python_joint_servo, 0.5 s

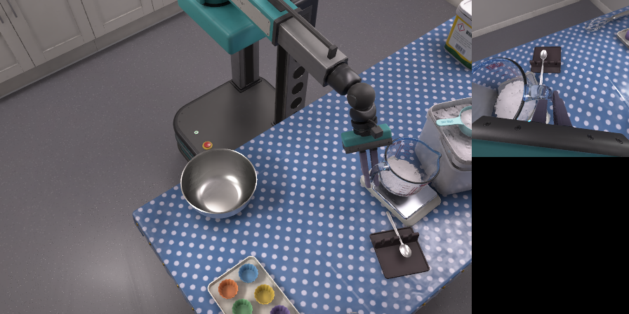R joints -90 86 190 -8 -55 34, 89 845 112, 12 51 -85, 86 -48 -16, 13. Torso joints 629. Camera 777 1215 1282, -30 -48 -82, -81 58 -4
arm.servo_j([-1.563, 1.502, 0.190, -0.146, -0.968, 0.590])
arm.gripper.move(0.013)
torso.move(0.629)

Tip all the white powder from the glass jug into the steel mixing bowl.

arm.servo_j([-1.510, 1.517, 0.166, -0.075, -0.964, 0.534])
arm.gripper.move(0.000)
